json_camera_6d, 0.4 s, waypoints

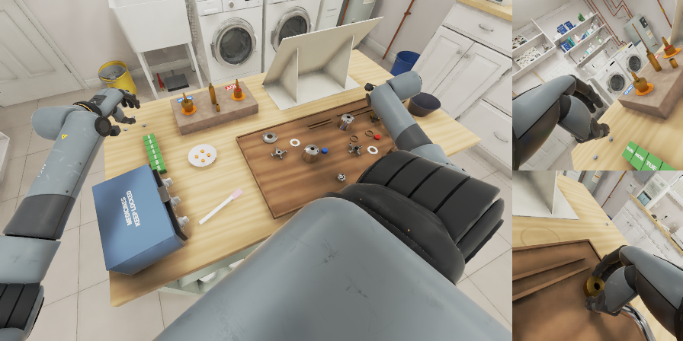R 478 -221 817, -1 54 84, 59 -68 43, 37, tips 16 18 123, 26 72 125, 6 72 125, -13 40 66. L -389 -183 649, 4 10 99, -8 99 -10, 32, tips 17 -23 124, 26 -71 125, 6 -71 124, -15 -71 121. Base. Head -40 57. Camera 589, 0 -55 -83
{"right": {"position": [0.478, -0.221, 0.817], "rotation": [-0.805, -0.504, 0.313, 0.593, -0.678, 0.435], "gripper": 0.037, "thumb": [0.016, 0.018, 0.123], "index": [0.026, 0.072, 0.125], "middle": [0.006, 0.072, 0.125], "ring": [-0.013, 0.040, 0.066]}, "left": {"position": [-0.389, -0.183, 0.649], "rotation": [0.996, 0.078, -0.047, -0.083, 0.992, -0.097], "gripper": 0.032, "thumb": [0.017, -0.023, 0.124], "index": [0.026, -0.071, 0.125], "middle": [0.006, -0.071, 0.124], "ring": [-0.015, -0.071, 0.121]}, "base": [0.000, 0.000, 0.000], "head": [-0.703, 0.987]}

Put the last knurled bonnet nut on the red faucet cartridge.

{"right": {"position": [0.479, -0.221, 0.818], "rotation": [-0.805, -0.504, 0.313, 0.593, -0.678, 0.434], "gripper": 0.018, "thumb": [0.020, 0.051, 0.114], "index": [0.025, 0.057, 0.121], "middle": [0.006, 0.058, 0.119], "ring": [-0.013, 0.040, 0.063]}, "left": {"position": [-0.389, -0.183, 0.649], "rotation": [0.996, 0.078, -0.047, -0.083, 0.992, -0.097], "gripper": 0.032, "thumb": [0.017, -0.022, 0.124], "index": [0.026, -0.071, 0.125], "middle": [0.006, -0.070, 0.125], "ring": [-0.015, -0.071, 0.121]}, "base": [0.000, 0.000, 0.000], "head": [-0.703, 0.987]}
